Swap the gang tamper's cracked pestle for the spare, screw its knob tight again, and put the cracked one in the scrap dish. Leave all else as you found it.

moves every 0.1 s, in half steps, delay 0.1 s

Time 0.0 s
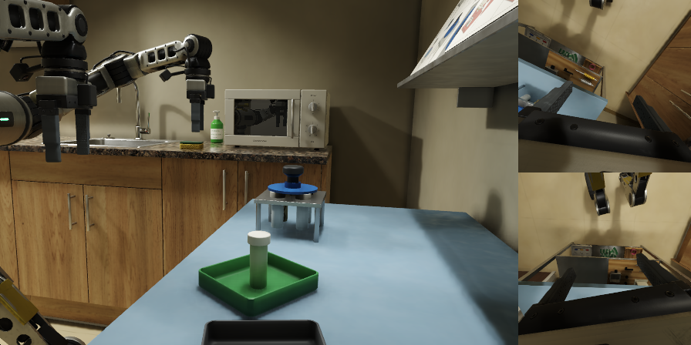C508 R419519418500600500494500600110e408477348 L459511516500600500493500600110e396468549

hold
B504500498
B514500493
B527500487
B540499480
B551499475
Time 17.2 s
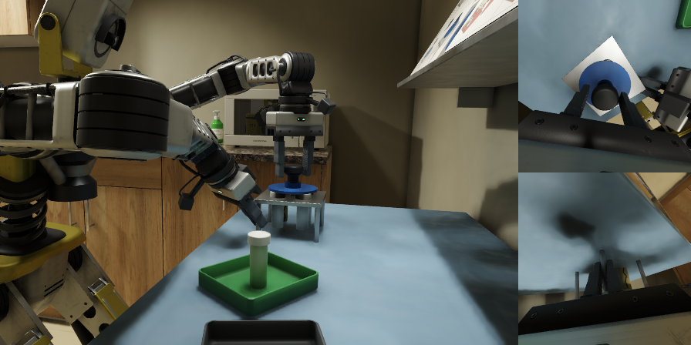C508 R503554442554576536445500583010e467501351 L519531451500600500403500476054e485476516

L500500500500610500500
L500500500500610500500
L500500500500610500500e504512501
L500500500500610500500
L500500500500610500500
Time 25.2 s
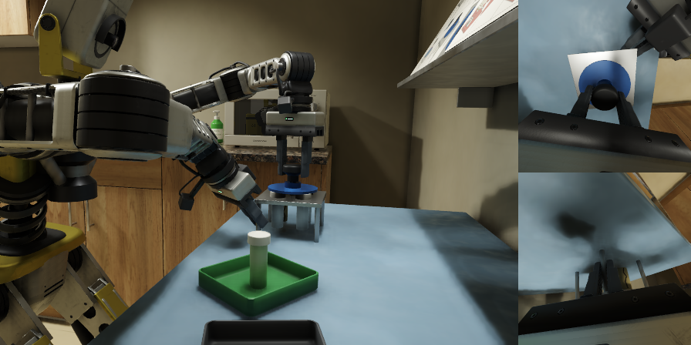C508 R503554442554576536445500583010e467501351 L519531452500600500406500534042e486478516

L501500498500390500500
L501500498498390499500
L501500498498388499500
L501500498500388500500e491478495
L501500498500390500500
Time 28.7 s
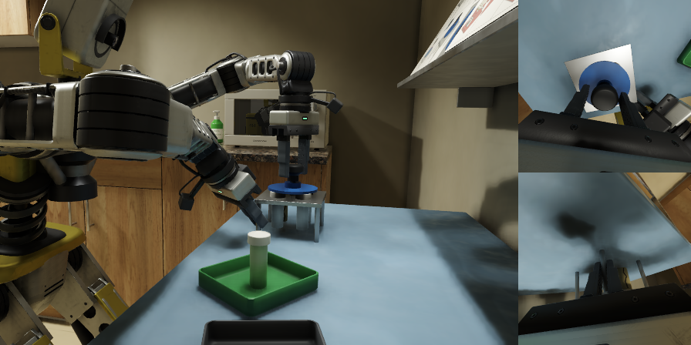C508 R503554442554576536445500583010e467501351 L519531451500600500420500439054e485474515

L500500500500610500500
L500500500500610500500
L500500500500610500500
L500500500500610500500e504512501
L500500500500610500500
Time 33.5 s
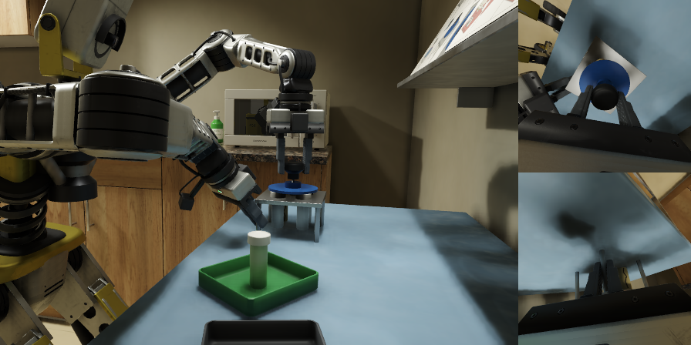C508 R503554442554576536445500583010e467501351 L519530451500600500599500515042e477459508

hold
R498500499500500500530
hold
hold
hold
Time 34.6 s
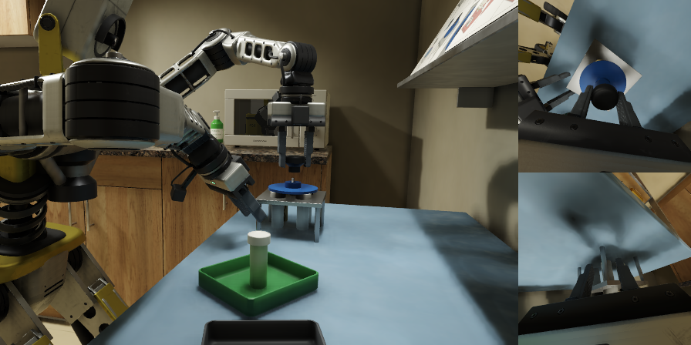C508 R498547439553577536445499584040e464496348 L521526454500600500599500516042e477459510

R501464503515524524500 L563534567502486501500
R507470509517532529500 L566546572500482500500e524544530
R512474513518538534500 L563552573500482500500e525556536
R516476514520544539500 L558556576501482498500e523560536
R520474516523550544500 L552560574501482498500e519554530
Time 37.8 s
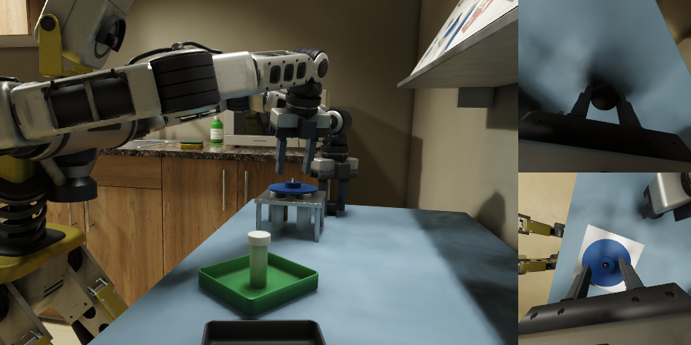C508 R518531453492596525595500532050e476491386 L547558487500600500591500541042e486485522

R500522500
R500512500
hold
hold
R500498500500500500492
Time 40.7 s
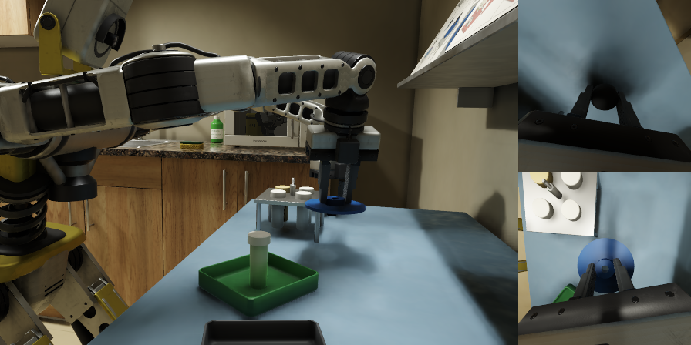C508 R535541414500597526600500503032e472497364 L547558487500600500591500540042e486485522

R499578478500508500500
R501558492
R501538498
R500524500
R500510500
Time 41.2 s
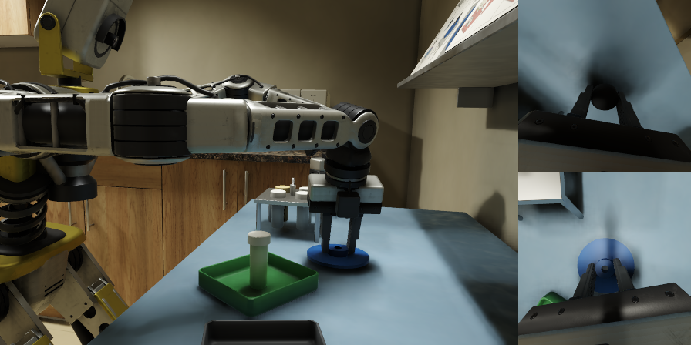C508 R535557410501597526600500498032e471504361 L547558487500600500591500541042e486485522

hold
hold
R500502500500500500518
hold
hold
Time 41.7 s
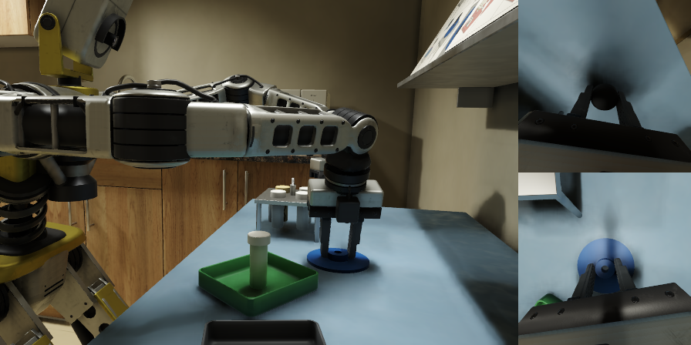C508 R535558410501597526600500498050e472504361 L547558487500600500591500541042e486485522

hold
R500488500
R500470500
R498454506
R496448518
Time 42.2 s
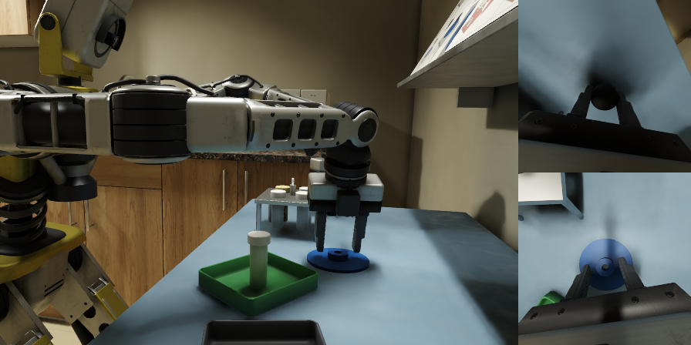C508 R535553411501597526600500498050e471502361 L547558487500600500591500540042e486485522

R489446538500494500494
R479446565500488500500
R471448583500482500500
R468452591498480499500
R466456592497478501500
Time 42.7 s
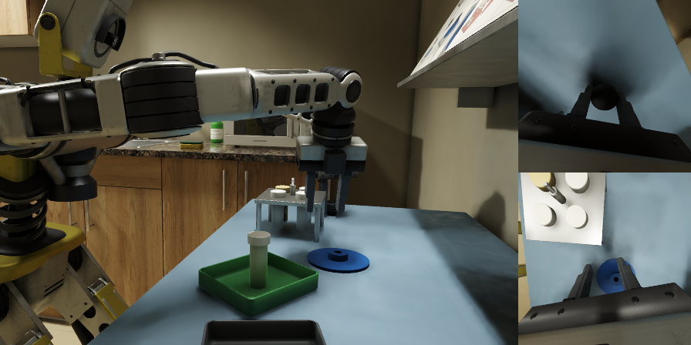C508 R529539427498597525600499509044e474495369 L547558487500600500591500541042e486485522

R463456593500478500500
R461460592502478501500
R461462592502478501500
R461468588500482500500
R464476578500488500500
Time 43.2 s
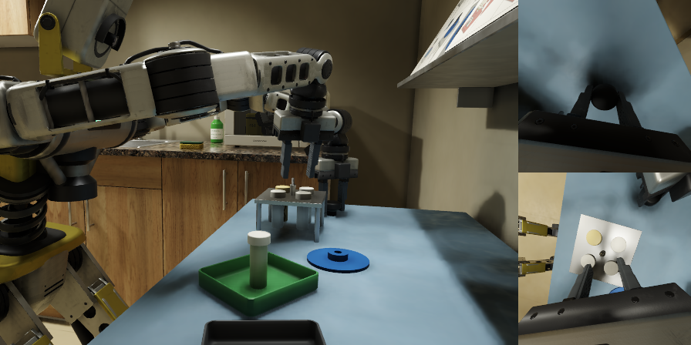C508 R518529452493597524596500529044e475489385 L547558487500600500591500540042e486485522

R471492558500492500500
R482508534
R491514514
R499510504
R500504500502500501500
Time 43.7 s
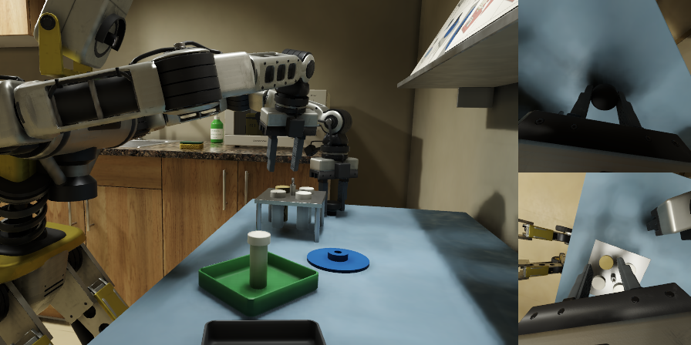C508 R514529460492597524595500532044e476489390 L547558487500600500591500540042e486485522

hold
hold
hold
L500500500500500500518
hold
hold
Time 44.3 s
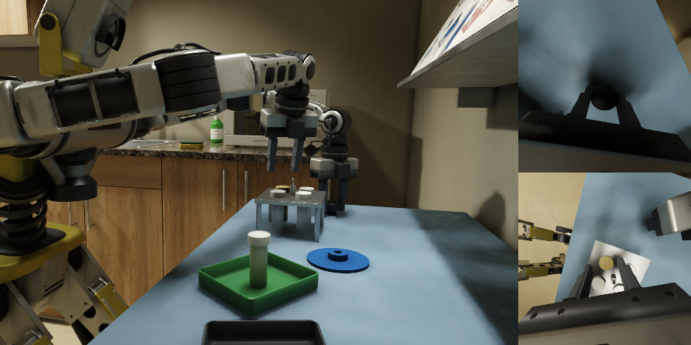C508 R514529460492597525595500532044e476489390 L547558487500600500591500541058e486485522

hold
R502508501
R502522501
R500536500
R501542498
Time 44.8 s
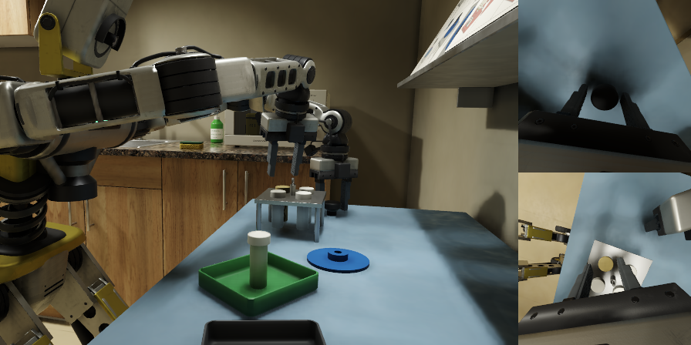C508 R514534460492597525595500532044e476491389 L547558487500600500591500541060e486485522

R501538498
R500528500
R499516502
hold
R500502500
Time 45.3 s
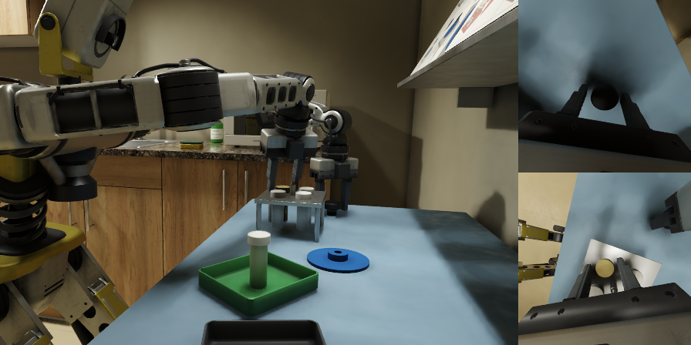C508 R514540460492597525595500532044e476495388 L547558487500600500591500540060e486485522

R500500500500500500496
hold
hold
hold
R500500500500500500478
hold
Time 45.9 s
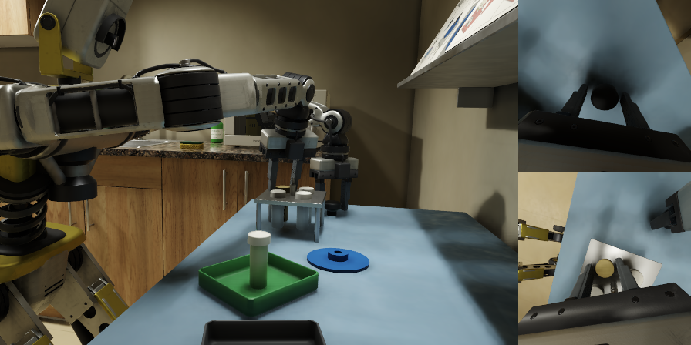C508 R514540460492597525595500532031e476495388 L547558487500600500591500540060e486485522

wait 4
R500496500
R500480500
R500458500e495468507
R500436500e494462511
R500422500e493460514 L500496500
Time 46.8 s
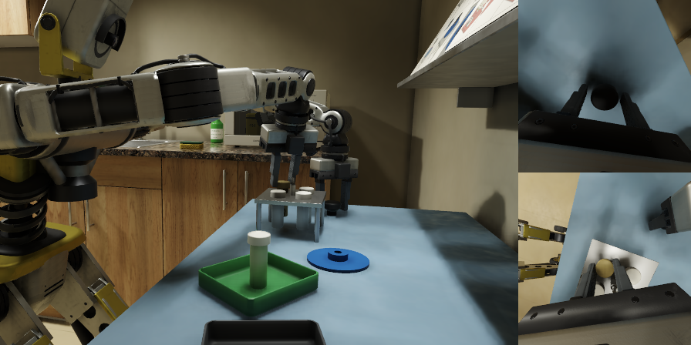C508 R514534460492597525595500532030e476490389 L547558487500600500591500540060e486485522

R498428493 L501480498
R496442482 L499462497
R491456452 L499446491
R486464425 L494440481497502501496
R483476403 L487434453493506502500
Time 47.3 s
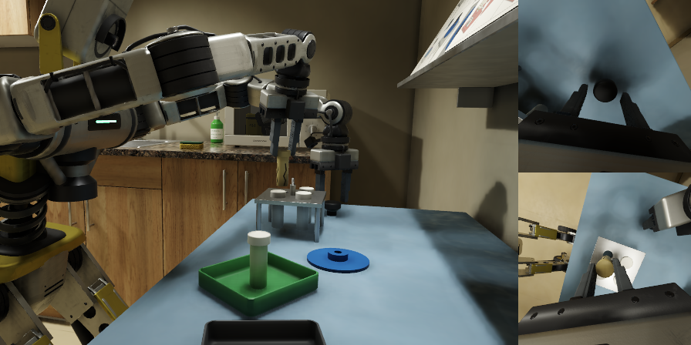C508 R513518454492597525595500532030e474483382 L546549485500600500591500540060e485480521

R482486394 L479436427491510501500
R482494390 L473446408484514503500
R484498390 L468458399480518503500
R485502391 L464468396476522502500
R487504392 L461472395474522501500
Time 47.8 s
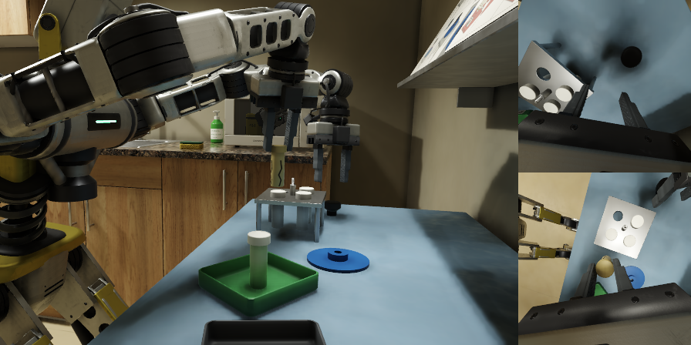C508 R509515425492597525595499532030e467485357 L540535464497599487596506528056e485476515

R488504390 L459478394474522501500
R488506390e456506433 L456480396475520500500
R488506390 L452482394475520500500
R489506392 L452482396473520499500
R492508391 L449486397473520497500
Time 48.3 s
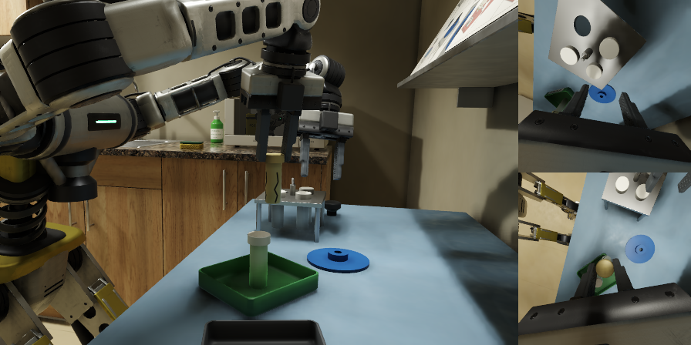C508 R506517396492596525595499532030e455488339 L529529435493594465599510507056e487477509

R492510391 L448488401473520497500
R492510391 L444488400472520494500
R492512391 L442492401472518494500
R492514391 L441498403474516495500
R494516392 L442504407479514495500
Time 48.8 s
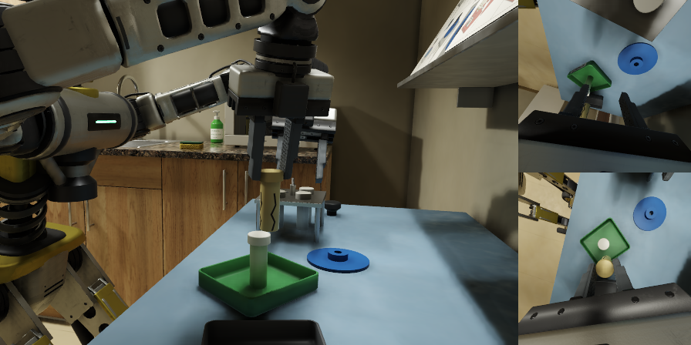C508 R504520366492596525595500532030e444493329 L515526408489583445599505487056e489480502

R496518391 L446514413484510497500
R495524394e476504485 L453522422488506498500
R496532403 L469526444e499506461
R497536418 L484524467
R498538446 L495512485
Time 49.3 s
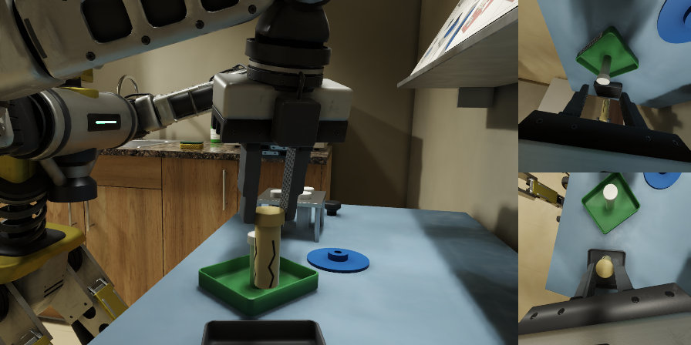C508 R503526339492596525595500532030e438495325 L503531389487577437598501481056e489483491

R500534475
R501518492
R501506498
hold
hold
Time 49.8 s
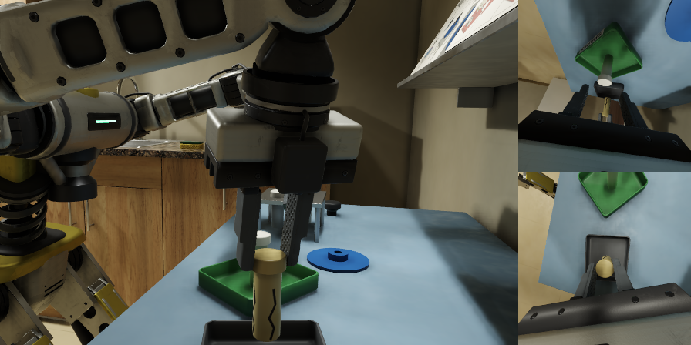C508 R503532333492597525595500532030e438497324 L503532388487577437598500481056e489483491

hold
hold
R499516497 L498514489
R499534496498500499500 L493528476
R500544494 L492538468
R501540498 L492538468
